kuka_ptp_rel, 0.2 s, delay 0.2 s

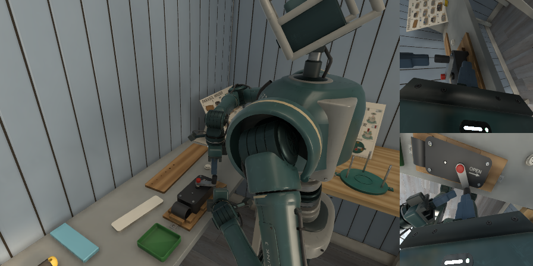R joints 77 19 -94 121 -104 89 73, 293 -11 992, -1 0 -100, 50 -87 -1, 0. L joints -31 32 -32 130 -146 26 -121, 254 28 910, 51 -74 -43, -24 36 -90, 0. Torso joints 501. Base. Camera -48 632 1494, 48 -76 -43, -84 -54 1

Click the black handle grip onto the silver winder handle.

R: PTP_REL {A1 2.47, A2 0.85, A3 3.09, A4 1.70, A5 4.03, A6 2.18, A7 0.38}
L: PTP_REL {A1 -2.51, A2 10.14, A3 3.37, A4 1.68, A5 6.22, A6 -6.29, A7 0.96}
L: GRIP(40.0)
